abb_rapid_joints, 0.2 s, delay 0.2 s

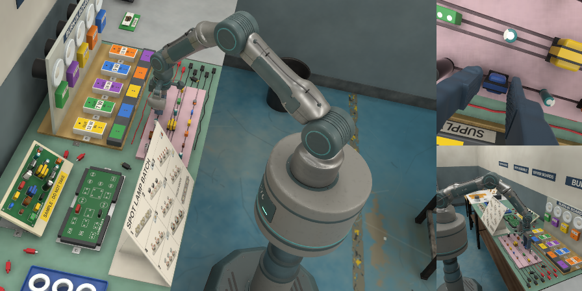R joints 51 63 78 0 39 -31, 441 -503 36, 0 1 -100, 35 94 1, 36. Torso joints 277. Base. Camera 771 1005 1523, -25 -64 -73, -96 22 15
MoveAbsJ [50.9,62.9,78.1,0.5,39.0,-30.8], vmax, fine, tool0;
g_MoveTo 36.1;
Set_torso [277.2];
Set_base [0.0,0.0,0.0];

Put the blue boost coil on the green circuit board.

MoveAbsJ [51.1,63.8,77.4,0.5,38.6,-31.0], vmax, fine, tool0;
Set_base [0.1,0.0,0.0];
